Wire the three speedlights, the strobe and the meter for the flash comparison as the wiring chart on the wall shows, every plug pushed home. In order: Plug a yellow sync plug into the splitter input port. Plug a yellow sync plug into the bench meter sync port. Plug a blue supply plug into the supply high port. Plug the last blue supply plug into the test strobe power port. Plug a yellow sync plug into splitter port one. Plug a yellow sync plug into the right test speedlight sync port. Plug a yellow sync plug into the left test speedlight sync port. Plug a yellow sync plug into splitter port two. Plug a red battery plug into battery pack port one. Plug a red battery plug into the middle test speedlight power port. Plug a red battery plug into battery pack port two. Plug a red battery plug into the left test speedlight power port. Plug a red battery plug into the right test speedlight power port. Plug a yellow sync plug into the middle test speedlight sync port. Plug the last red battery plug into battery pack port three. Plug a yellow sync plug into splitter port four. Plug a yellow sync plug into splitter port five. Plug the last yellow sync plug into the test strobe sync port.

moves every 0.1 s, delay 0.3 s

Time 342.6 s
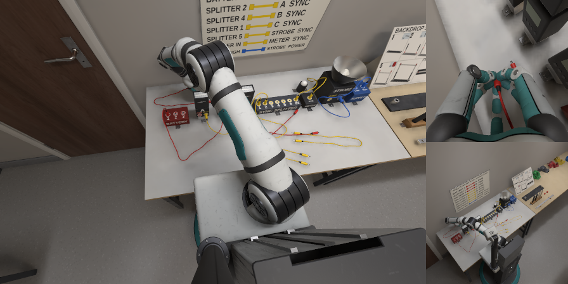C564 R489678417559580506423559474007t500488642i510496642m507508642r493509642l489497642e499576338

R474489490486477516500
R474490487486477516500
R475491485487477516500
R476494482488476516500
R477496478489476516500t500521484i470510473m481475473r519475473l530510472
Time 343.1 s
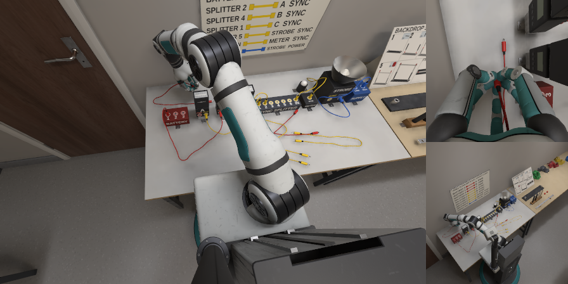C564 R473671412534594498431523432007t500488642i510496642m507508642r493509642l489496642e501569335

R478497471489476516500
R480500464489476516500
R484503455489477514500
R489507450489479512500
R495511460491486508500
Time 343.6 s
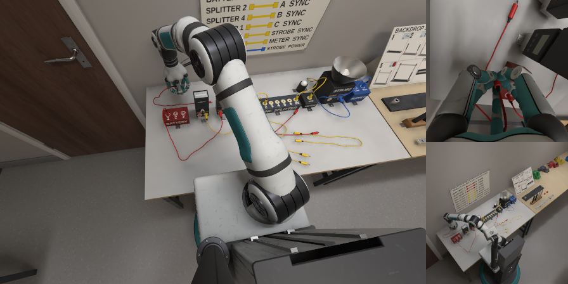C564 R460668403512598487461493408007t500488642i510496642m507508642r493509642l489496642e503563332

R499513477495493503500
R501509490498497501500
hold
R502499499
hold
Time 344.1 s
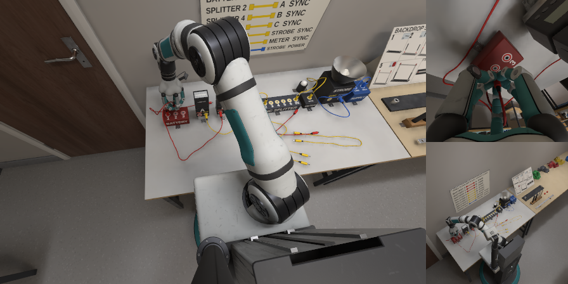C564 R453673381499596472499472404007t500488642i510496642m507508642r493509642l489496642e503559328

R501499499
hold
hold
hold
hold
